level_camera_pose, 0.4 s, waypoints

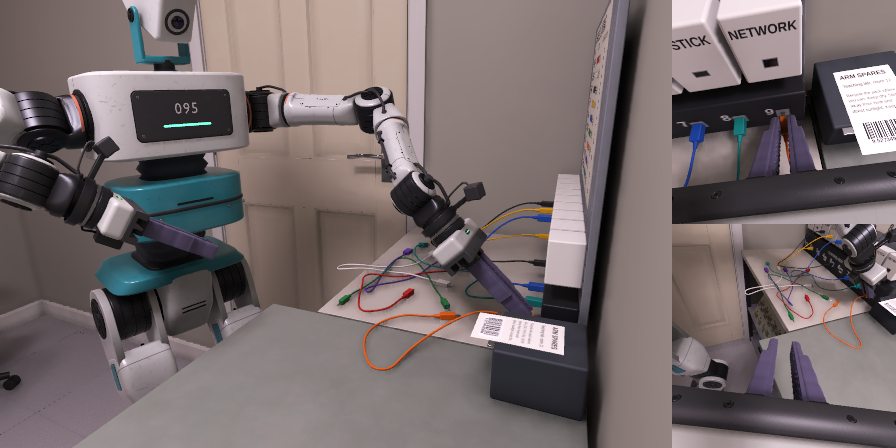R -224 226 679, 70 54 47, 56 0 -83, 19. L 290 340 645, 63 70 -33, -46 0 -89, 11. Base. Camera 1193, -1 27 96, 100 4 0
R444556420570554547556500417019 L572585411563570467454500411011 B500500500

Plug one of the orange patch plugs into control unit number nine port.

L575585410564570467454500411000
